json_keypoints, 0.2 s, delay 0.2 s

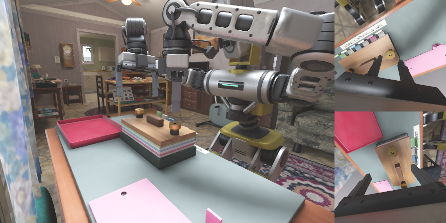R 484 -87 178, 9 22 -97, -99 9 -7, 110. L 464 78 166, 0 0 -100, 63 77 0, 44. Base. Camera 741 407 255, -59 -77 -24, -80 60 2
{"right": {"points": [473.6, -112.8, 294.4, 548.4, -92.7, 182.1, 419.3, -80.8, 173.4]}, "left": {"points": [464.2, 78.3, 286.2, 484.5, 102.8, 166.2, 444.3, 53.5, 166.2]}, "base": [0.0, 0.0, 0.000]}

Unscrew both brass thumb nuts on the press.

{"right": {"points": [469.7, -115.4, 301.1, 537.5, -113.2, 182.7, 408.1, -101.0, 180.1]}, "left": {"points": [464.3, 78.2, 286.2, 484.6, 102.7, 166.2, 444.4, 53.4, 166.2]}, "base": [-0.1, 0.0, 0.000]}
